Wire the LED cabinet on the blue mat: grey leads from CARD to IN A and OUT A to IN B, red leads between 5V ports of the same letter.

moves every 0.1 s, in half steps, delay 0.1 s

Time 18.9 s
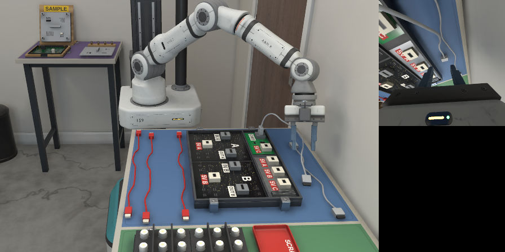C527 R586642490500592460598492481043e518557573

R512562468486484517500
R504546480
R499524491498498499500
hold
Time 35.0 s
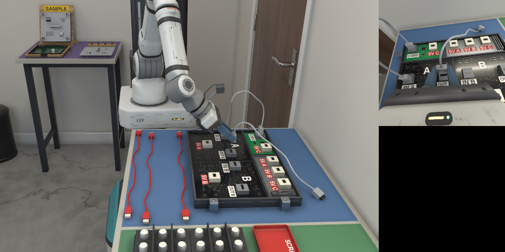C527 R534643512572570505505501400025e474534573

R498518499
hold
hold
hold
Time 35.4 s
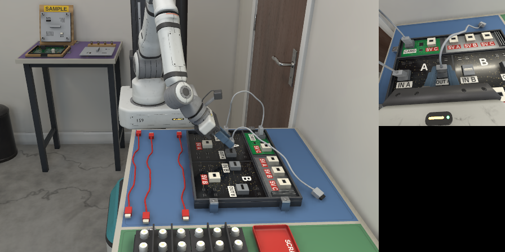C527 R534646512571570504506501400025e474536570

hold
R499504502500498500500
R499508502
R500512500
R500512500
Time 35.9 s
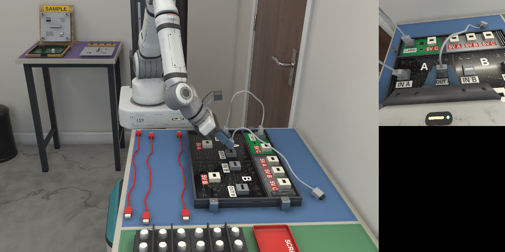C527 R534648512571570505507501400025e474537569

R500512500
R499510502
R497512501
R497516501
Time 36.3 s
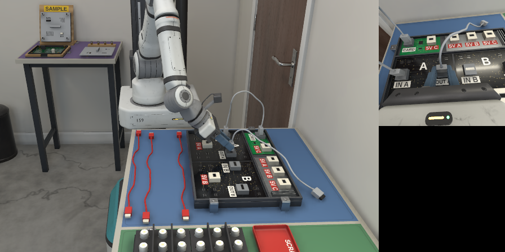C527 R534649512572569505507500400025e475538568

R498520499
R498524499
R500528500
R500530500
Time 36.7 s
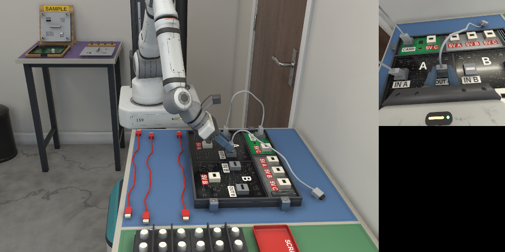C527 R534651512573568505507500400025e475538566

R499528502
R499534502
R501502498500500500500
R501502498501500504500
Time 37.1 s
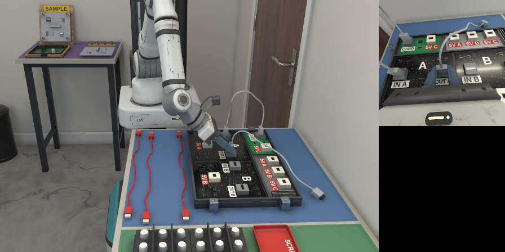C527 R534651512574568505507500400025e475539566

hold
hold
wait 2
R499500502501500503500
R499496502
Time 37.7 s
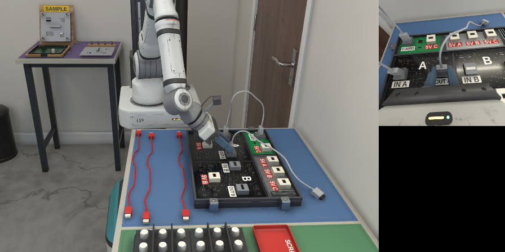C527 R534651512572569505507500400025e475539566

R499496502501500503500
hold
hold
R497498501502500501518
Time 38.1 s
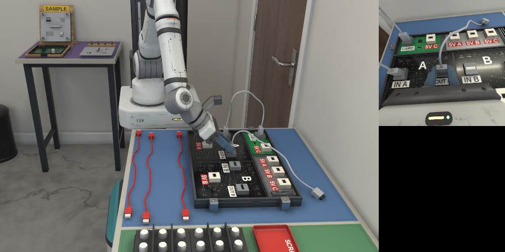C527 R534651512571570505507501400025e475538567

hold
R487486500
R475468499
R462440494498498499500
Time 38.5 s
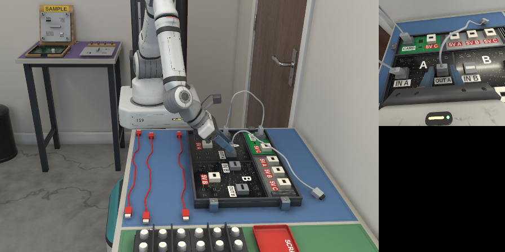C527 R532649512571570506507501400043e475538567

R454420488495494503500
R465418479485486508500
R486430471475474513500
R511446464467466517500
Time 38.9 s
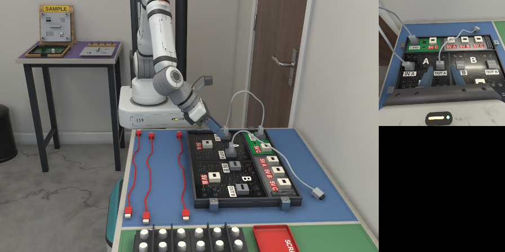C527 R525634509568573505513494401043e469532575

R523458459462462520500
R536468457461462519500
R547474458461462519500
R554484460462462520500
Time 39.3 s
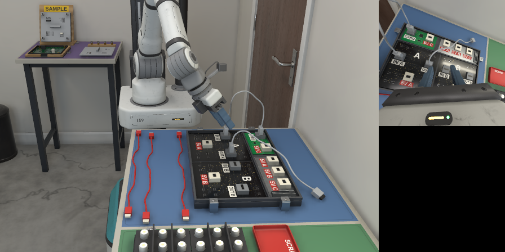C527 R530626501557582502541473413043e472531577

R557492463462460522500
R561496467461460519500
R563500467461460519505
R565504468461462519500
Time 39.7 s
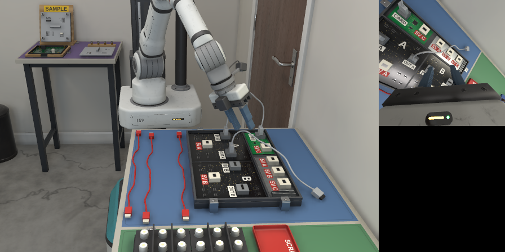C527 R542624493545589493568461438043e480534575

R565508468461462519500
R566510468461460519500
R566514468461460517500
R567518466461460517500
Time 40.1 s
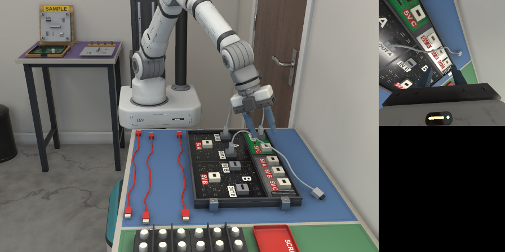C527 R555626486536591480587459471048e489538573

R567522466461460517500
R566524468461460519500
R566528468461460517500
R565532466461460517500
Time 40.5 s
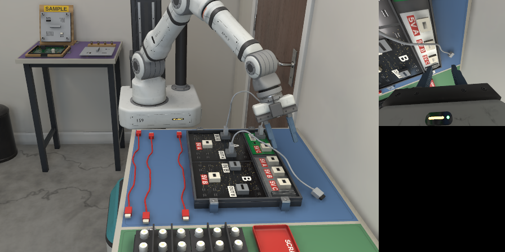C527 R569630479532588465595468508048e498544571

R563538465461460517500
R561544467461460517500
R556550467462462515500
R552562468467466513500
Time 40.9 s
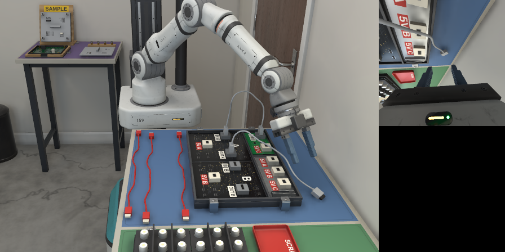C527 R582639472534581452590487541048e507553567

R544570472472474510500
R530562478484484505500
R516544488493494502500
R506520495
